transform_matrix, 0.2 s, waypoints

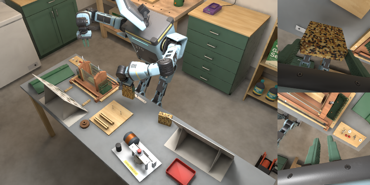R 402 -374 317, 0 0 -100, 69 -73 0, 17. L 447 128 176, -26 -5 -97, 22 -97 0, 98. Base. Camera 1317 1075 1440, -50 -48 -72, -67 74 -3
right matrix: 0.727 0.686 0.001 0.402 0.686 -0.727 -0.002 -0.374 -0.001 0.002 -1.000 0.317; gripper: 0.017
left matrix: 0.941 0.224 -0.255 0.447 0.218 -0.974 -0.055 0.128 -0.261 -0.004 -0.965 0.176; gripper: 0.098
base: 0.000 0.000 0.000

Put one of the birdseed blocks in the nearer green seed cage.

right matrix: 0.727 0.686 0.001 0.402 0.686 -0.727 -0.002 -0.374 0.000 0.002 -1.000 0.317
left matrix: 0.892 0.382 -0.243 0.450 0.370 -0.924 -0.096 0.098 -0.261 -0.004 -0.965 0.186; gripper: 0.087
